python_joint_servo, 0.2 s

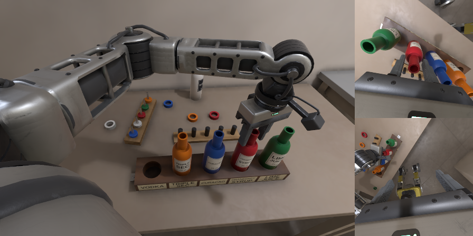R joints 158 26 -125 82 -34 104 -137, 371 -159 1302, 0 0 -100, 0 -100 0, 110. L joints 82 23 -84 94 -97 94 127, 445 56 949, 0 0 -100, -84 55 0, 44. Torso joints 424. Base. Head 36 45. Camera 106 48 1299, 57 42 -71, 59 -81 0
right.servo_j([2.760, 0.462, -2.183, 1.437, -0.591, 1.807, -2.386])
right.gripper.move(0.110)
left.servo_j([1.434, 0.402, -1.461, 1.640, -1.692, 1.635, 2.218])
left.gripper.move(0.044)
torso.move(0.424)
base.move(0.000, 0.000, 0.000)
head.move(0.630, 0.785)

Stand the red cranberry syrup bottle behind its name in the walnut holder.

left.servo_j([1.436, 0.402, -1.458, 1.638, -1.686, 1.639, 2.216])
head.move(0.627, 0.784)
